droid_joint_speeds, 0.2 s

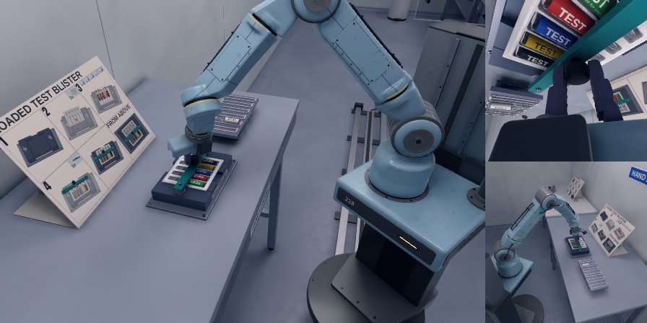R joints 48 39 19 102 -54 48 -100, 481 -344 88, -3 -28 -96, 100 -7 -1, 23. Torso joints 532. Base. Camera 860 364 680, -48 -64 -61, -80 60 0

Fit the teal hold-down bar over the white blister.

[-0.02, 0.06, -0.04, 0.02, -0.03, -0.08, 0.09, 0.79, 0.000, 0.000, 0.000, 0.00]
